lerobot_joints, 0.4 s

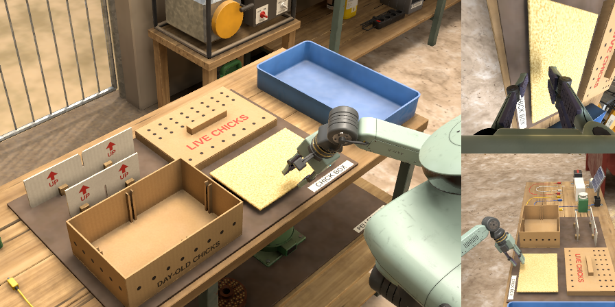R joints 81 91 -66 130 -91 86 -50, 661 -79 924, 46 8 -88, 87 15 47, 38. Torso joints 583. Base. Camera -235 738 1963, 64 -44 -63, -56 -83 1
{"j1.pos": 80.7, "j2.pos": 91.4, "j3.pos": -65.6, "j4.pos": 130.5, "j5.pos": -91.0, "j6.pos": 86.3, "j7.pos": -49.6, "grip.pos": 31, "t1.pos": 582.6, "forward.pos": 0.0, "left.pos": 0.0, "turn_left.pos": 0.0}

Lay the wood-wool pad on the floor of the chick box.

{"j1.pos": 80.1, "j2.pos": 90.4, "j3.pos": -68.4, "j4.pos": 130.5, "j5.pos": -94.3, "j6.pos": 84.8, "j7.pos": -48.9, "grip.pos": 31, "t1.pos": 582.6, "forward.pos": 0.0, "left.pos": -0.1, "turn_left.pos": 0.0}
